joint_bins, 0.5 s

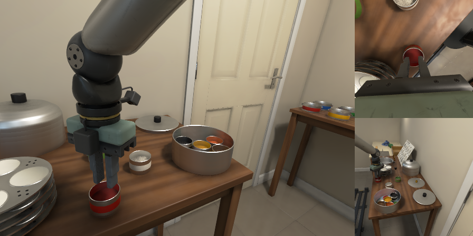R joints -49 24 -11 107 6 50 86, 409 313 70, 0 0 -100, -76 -64 0, 21. Torso joints 433. Camera 96 353 306, 80 -50 -33, -50 -86 7

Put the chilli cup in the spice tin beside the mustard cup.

129 135 129 132 130 117 126 49 128
